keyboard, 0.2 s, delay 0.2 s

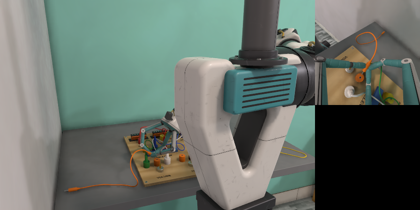R -45 472 794, -59 71 -39, -54 1 84, 5, tips 0 -11 165, 4 7 165, -5 6 165. Base. Camera 516, 0 31 95, 100 1 0

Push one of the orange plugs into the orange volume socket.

> x2
